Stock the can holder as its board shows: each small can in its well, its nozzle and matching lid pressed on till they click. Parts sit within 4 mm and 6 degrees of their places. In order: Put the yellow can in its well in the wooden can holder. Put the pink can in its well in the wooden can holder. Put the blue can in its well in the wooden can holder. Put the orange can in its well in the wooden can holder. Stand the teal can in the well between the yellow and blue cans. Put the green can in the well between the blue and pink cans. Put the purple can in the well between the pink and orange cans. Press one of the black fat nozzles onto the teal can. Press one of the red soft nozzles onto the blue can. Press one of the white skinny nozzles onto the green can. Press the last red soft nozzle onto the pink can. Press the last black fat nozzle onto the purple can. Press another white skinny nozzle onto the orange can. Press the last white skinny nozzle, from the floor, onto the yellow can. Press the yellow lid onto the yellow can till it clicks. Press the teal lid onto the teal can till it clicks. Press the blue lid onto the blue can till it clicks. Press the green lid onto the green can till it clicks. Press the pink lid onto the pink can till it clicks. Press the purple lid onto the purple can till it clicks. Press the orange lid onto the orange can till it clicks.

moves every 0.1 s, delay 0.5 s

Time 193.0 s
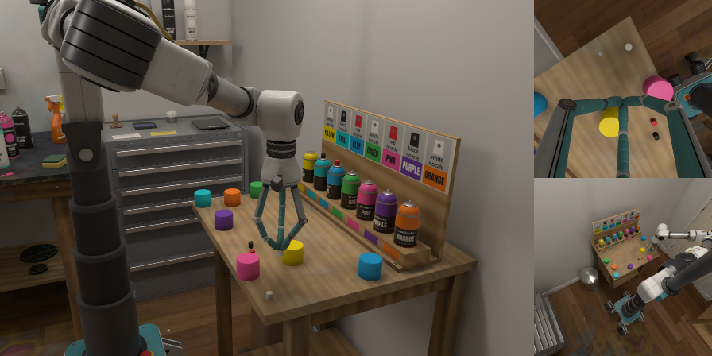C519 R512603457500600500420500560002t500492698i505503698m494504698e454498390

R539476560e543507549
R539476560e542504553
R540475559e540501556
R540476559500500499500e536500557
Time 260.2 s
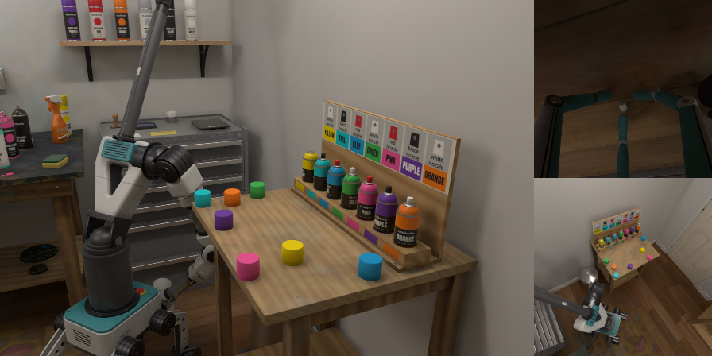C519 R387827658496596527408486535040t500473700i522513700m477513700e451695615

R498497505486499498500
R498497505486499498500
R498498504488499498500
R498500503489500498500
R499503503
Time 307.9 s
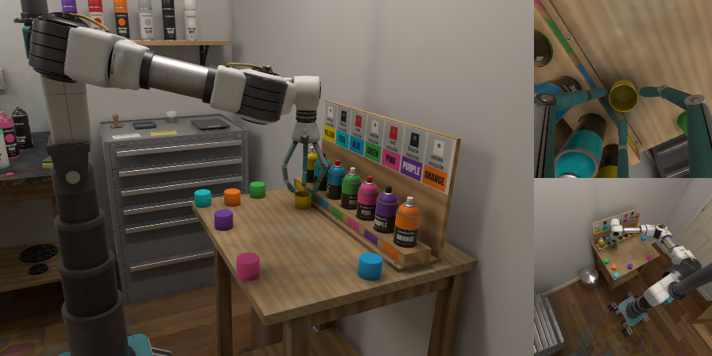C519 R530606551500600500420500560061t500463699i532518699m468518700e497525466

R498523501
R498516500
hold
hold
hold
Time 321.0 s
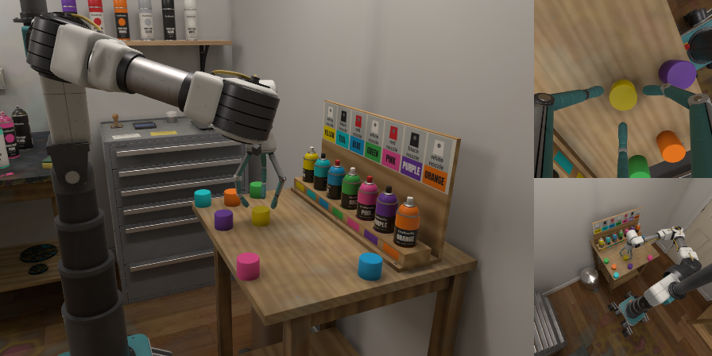C519 R498606522500600500420500560069t500460700i536520699m464521699e492526431

R499517501e499505500
R499523501
R499523501
R498516501
hold
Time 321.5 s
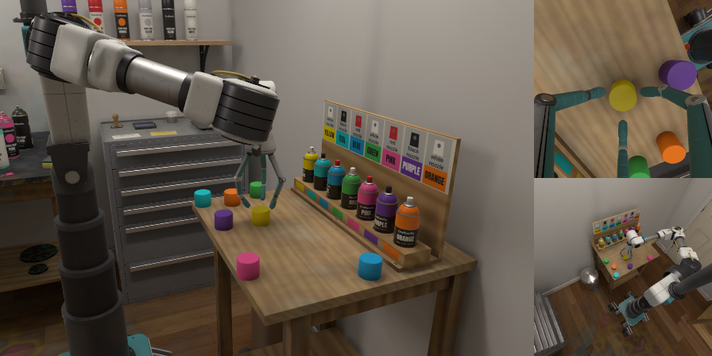C519 R498607522500600500420500560063t500462700i532519699m467519700e492526431

hold
hold
hold
Rt500503500i498499500m503499500
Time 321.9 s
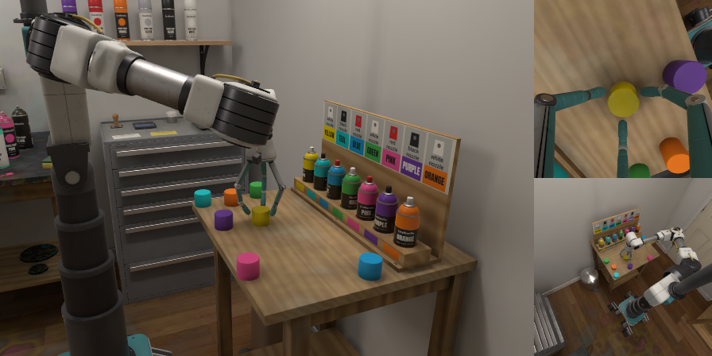C519 R499613522500600500420500560063t500462700i532519699m467518700e492528432

Rt500505500i496498500m505498500
Rt500505500i496498500m505498500
Rt500505500i496498500m505497500
Rt500505500i496497500m505497500
Rt500505500i496497500m505497500
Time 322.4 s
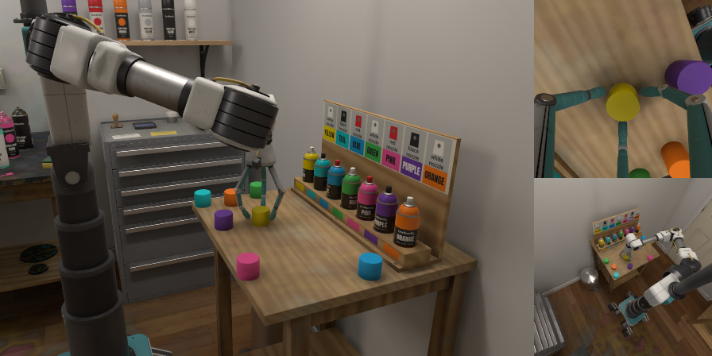C519 R498615523500600500420500560063t500462700i532519699m467518700e492529432

Rt500503499i496498499m504497499
Rt500509497i488493497m512493496
Rt500516495i480489494m520488493
Rt500517495i479488493m522487492
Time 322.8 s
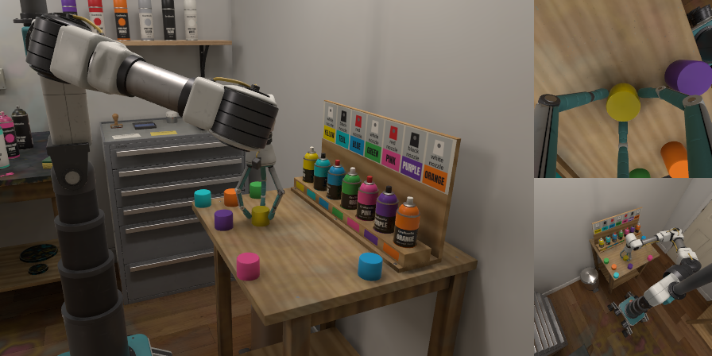C519 R498615523500600500420500560052t500468700i528517699m473516700e492529432

Rt500516496i479488493m521487493
hold
hold
R501489503
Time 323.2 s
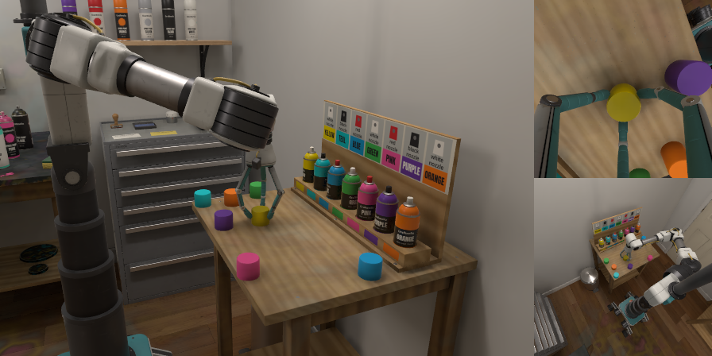C519 R498615523500600500420500560047t500471699i527516699m475515700e492529432

R504478508
R512468521
R521463533500501500500
R528461544
R532461549
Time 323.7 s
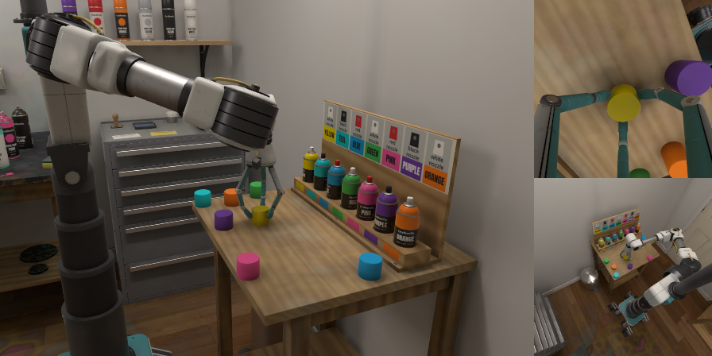C519 R498615523500600500420500560045t500472698i526515699m476514699e492529432

R533461551
R533461551
R533461551e508478553
R533460552m521489493
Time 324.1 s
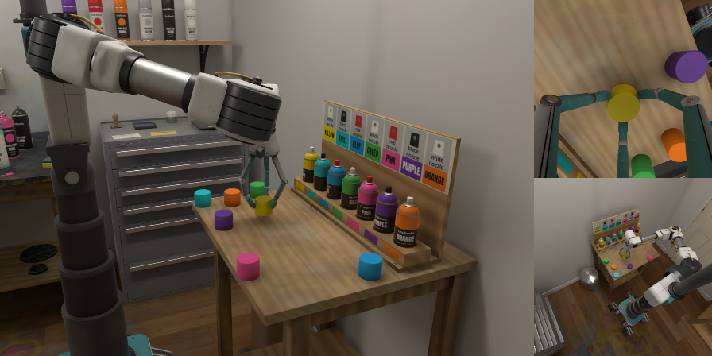C519 R502607527500600500420500560045t500472698i526515699m476514699e494526437

R533460552
R532460551
R533461551
R533461551
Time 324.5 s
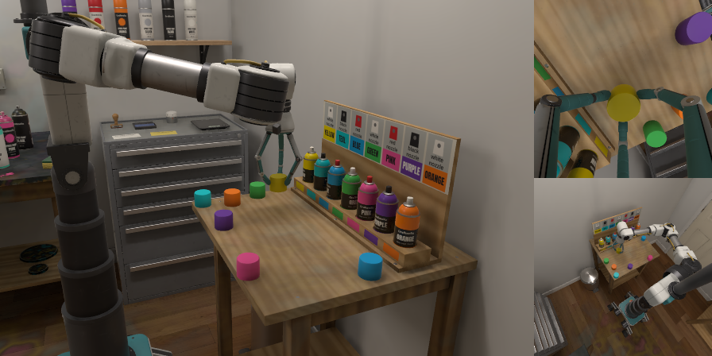C519 R512596543499600500420500560045t500472698i526515699m476514699e498521452

R532462550
R529467546
R522483536
R514499523
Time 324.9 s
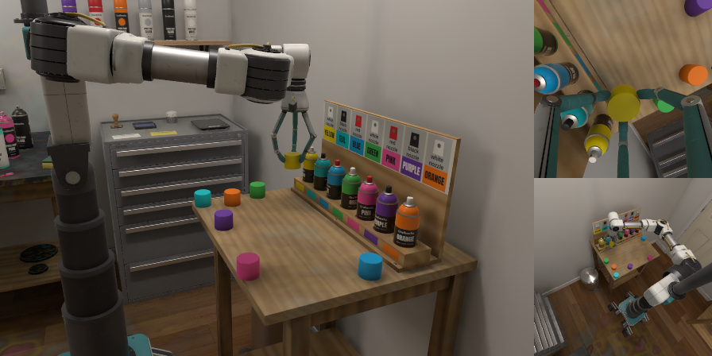C519 R523584559499600500420499560044t500472698i526515699m476514699e499514471

R507507511
hold
hold
R499500500500500499500
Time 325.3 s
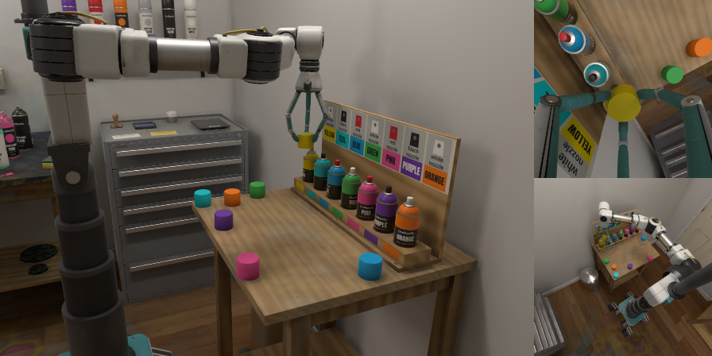C519 R534572575499600500420499560044t500472698i526515699m476514699e495507492

hold
hold
hold
hold
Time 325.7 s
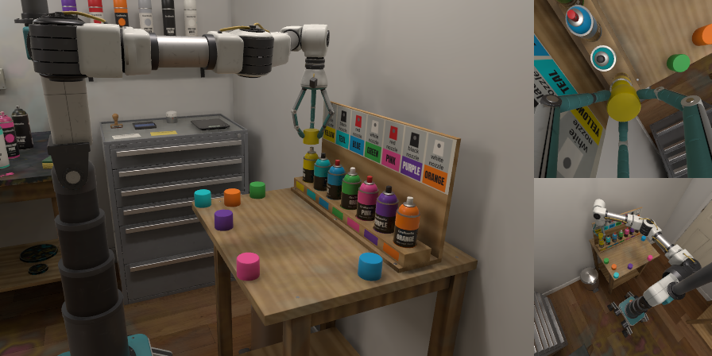C519 R538572581499600500420500560044t500472698i526515699m476514699e492506501

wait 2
R498507500
R499516500
R499523500e498510502
R499526500e498512502
R498524500e498511501
R498522500e498511503
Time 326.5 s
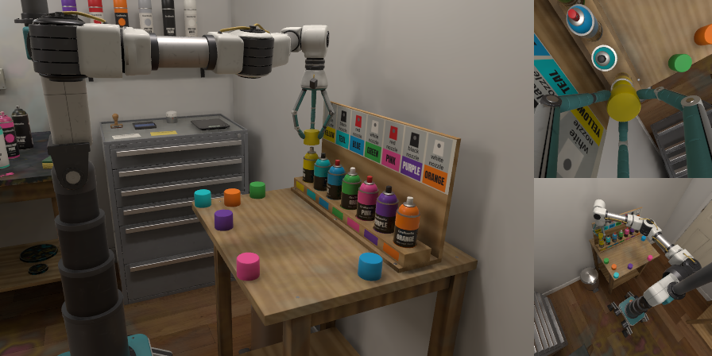C519 R538573581500600500420500560044t500472698i526515699m476514699e492506501

R499518500t500514497
R499516500
R498514501
R498516501
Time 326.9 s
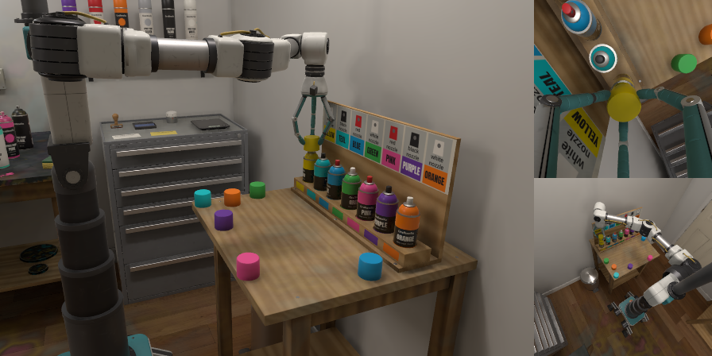C519 R538579581500600500420500560045t500472698i526515699m476515699e492509501

R498516501
R498514500t500516496m520487494
R498508500
R498502500
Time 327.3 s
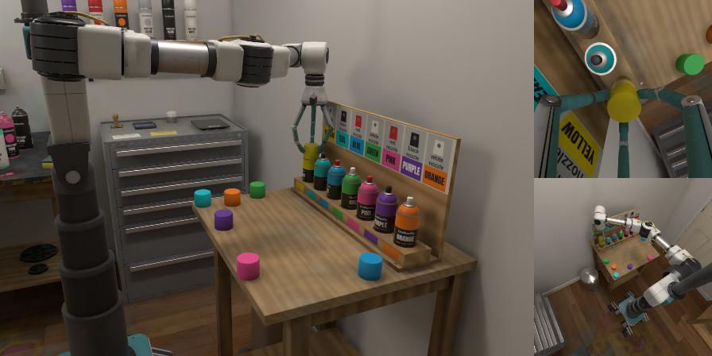C519 R539584581500600500420500560046t500472699i526515699m476515699e491511501

R498497500
R498494500
R498490501
R497488501
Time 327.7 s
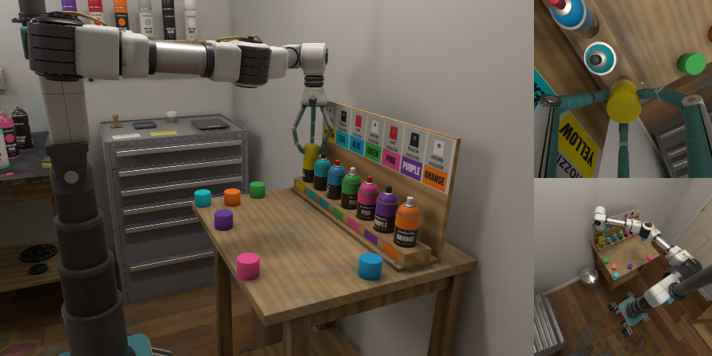C519 R538585581501600501420500560046t500471699i526515698m476515698e491512502

R497488501
hold
R498495500
hold
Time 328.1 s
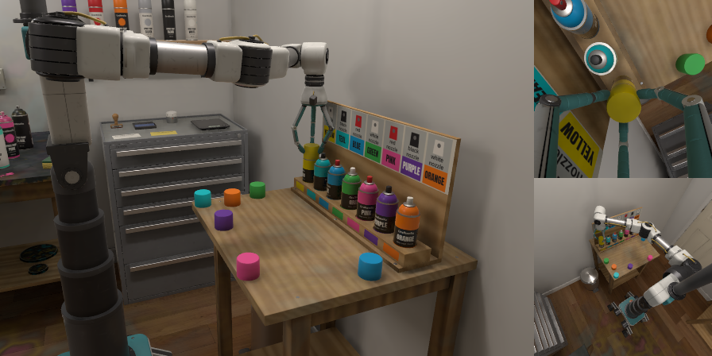C519 R538585581500600500420500560046t500471698i526515698m475515699e491512501

hold
hold
R498503500
R498507500
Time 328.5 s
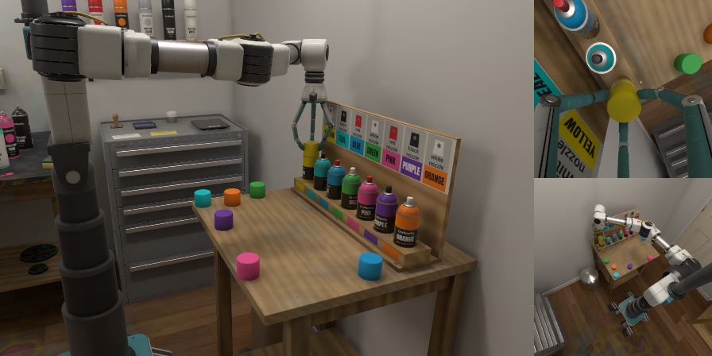C519 R538582581500600500420500560046t500471698i526515698m475515699e491510501

R498508499
hold
hold
R498498500
Ri480487494m522487493
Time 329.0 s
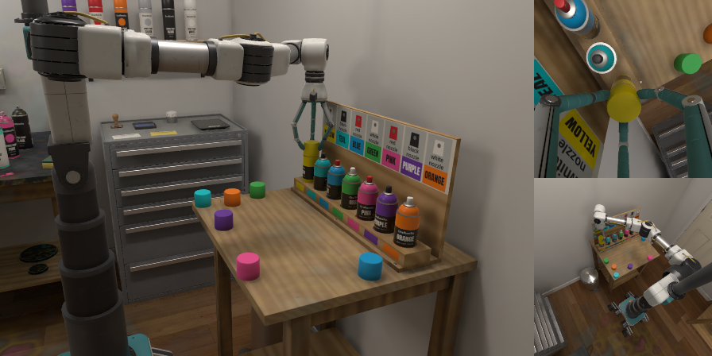C519 R538582581500600500420500560046t500471698i526515698m475515699e491510501

hold
R498498500t500512497i485490496m517490495
Rt500504499i494497499m505497499
Rt500499500i500501500m499500500
Rt500499500i500501500m498500500
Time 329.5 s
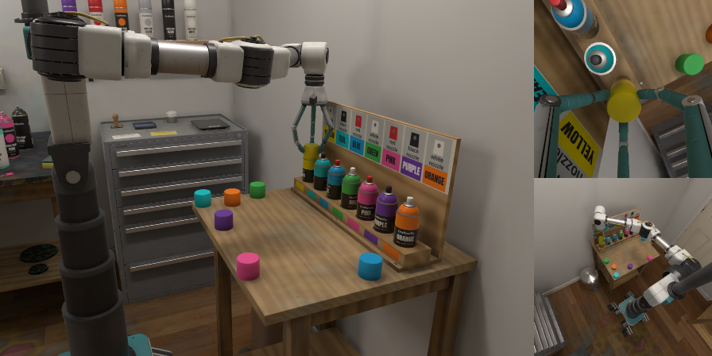C519 R538584581500600500420500560046t500471698i526515698m475515699e491512501

Rt500498500i501501500m498500500
Rt500498500i502501500m498501500
Rt500495500i504502500m496503500
Rm496502500
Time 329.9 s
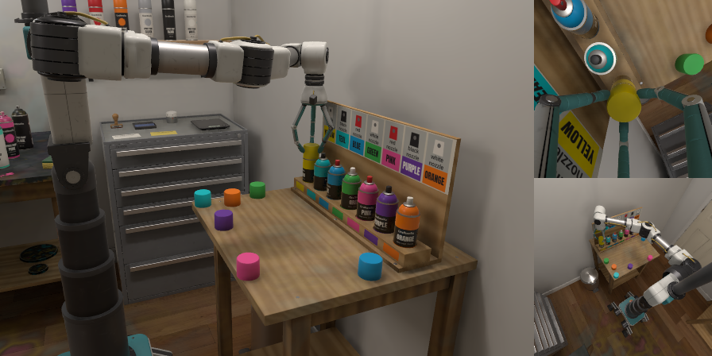C519 R538584581500600500420500560047t500471698i527515699m475516699e491512501

Rt500497500m497501500
Rt500498501
Ri501500501m499500500
hold
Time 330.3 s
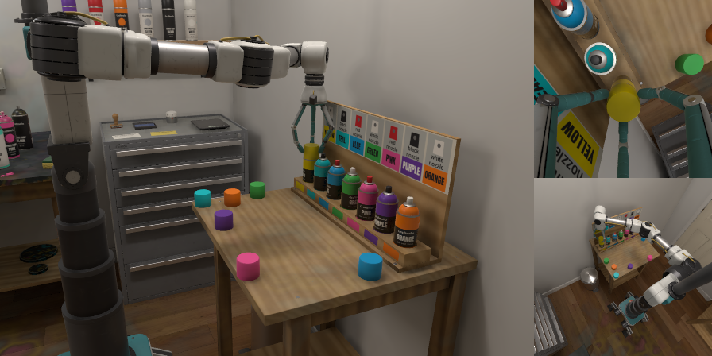C519 R538584581500600500420500560052t500468699i528517699m472516699e491512501

hold
R497487500
R493476499
R479469495e508486481
R462473489
R447489484
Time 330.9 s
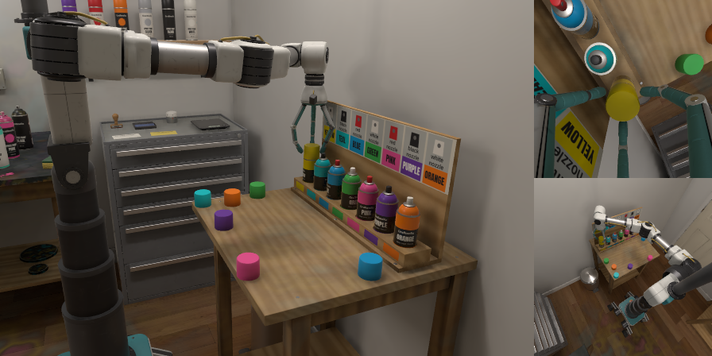C519 R538584581500600500420500560062t500463700i532518700m468518699e491512501

R438506481
R434519480
R432524480e506520466
R431526480e504519470
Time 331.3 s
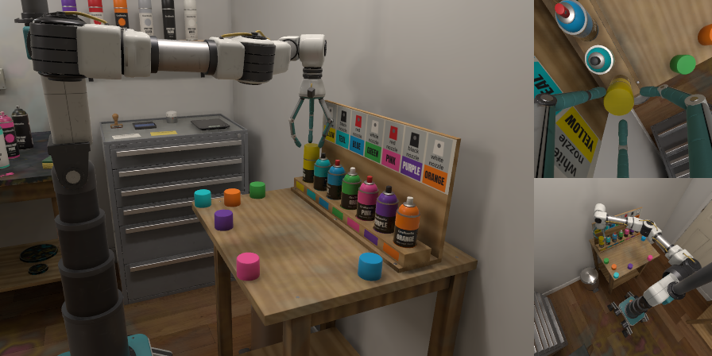C519 R535578580500600500420500560062t500463700i532518700m468518699e492509499

R431526480e502519475
R431526480e501520478
R432526480e500519480
R432526480
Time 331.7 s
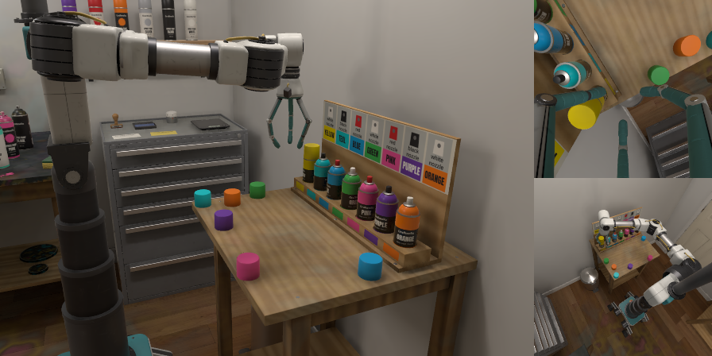C519 R517579574501600500420501560062t500463700i532518700m468518699e497511485

R432526480
R432527480
R432526480
R434526481
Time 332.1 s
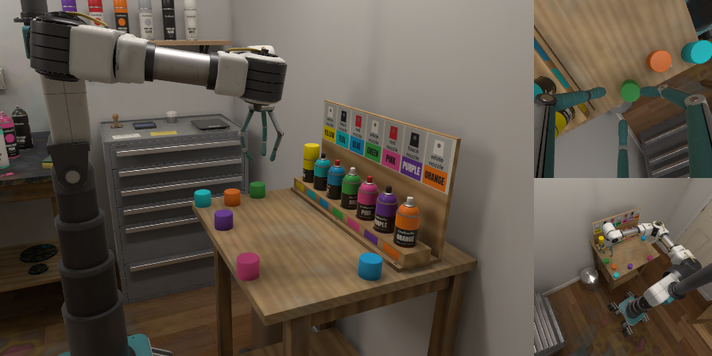C519 R496588568501600500420501560062t500463700i532518700m468518699e498517477

R437524482
R449521486
R462517489
R477511494
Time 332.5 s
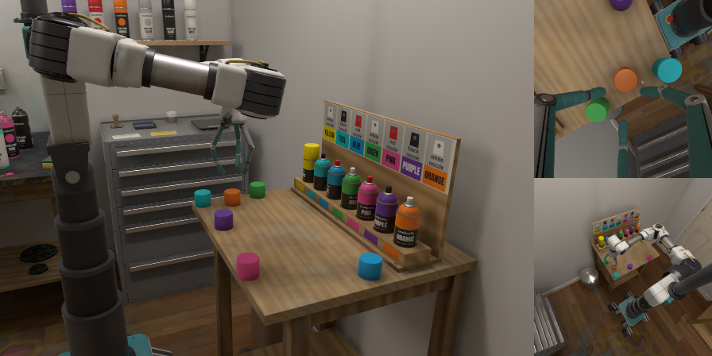C519 R475597561501600500420501560062t500463700i532518700m468518699e497524472

hold
hold
hold
hold
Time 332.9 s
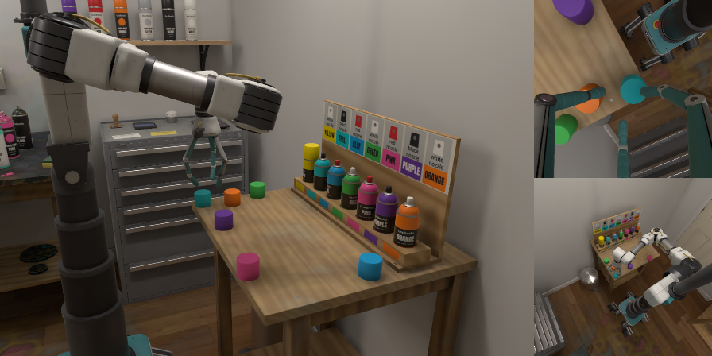C519 R456604555501600500420500560062t500463700i532518700m468518699e495532473

hold
hold
hold
R500500501
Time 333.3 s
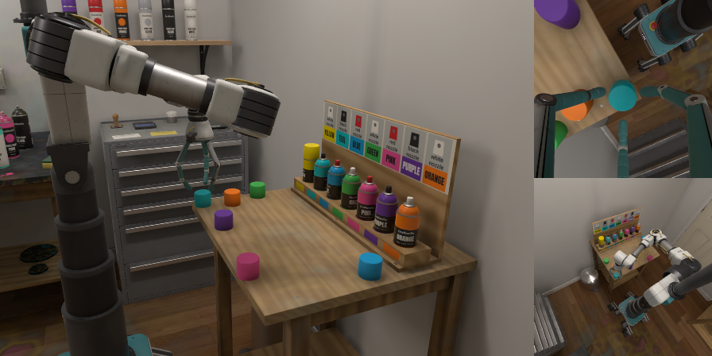C519 R452607554500600500420500560062t500463700i532518700m468518699e494534473

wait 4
R499508500
R499517501
R499524501
R498524501
R498517501
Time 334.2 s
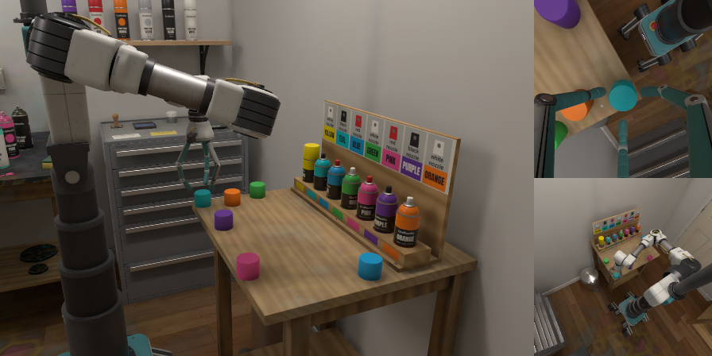C519 R453607554500600500420500560062t500463700i532518700m468518699e494534473

hold
hold
R499500500
hold
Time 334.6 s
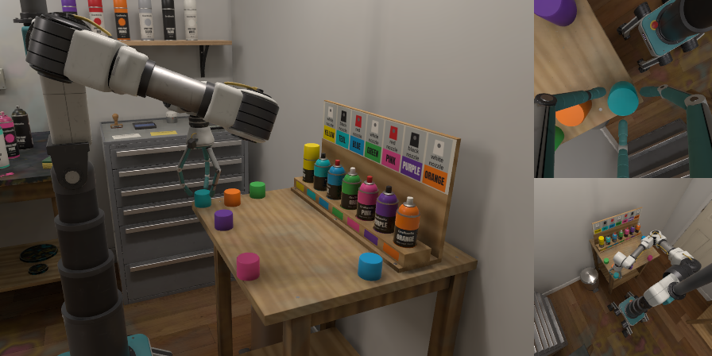C519 R453612554500600500420500560062t500463700i532518700m468518699e493537473

hold
Rt500505500i495498500m504498500
hold
Rt500505500i495497500m504498500
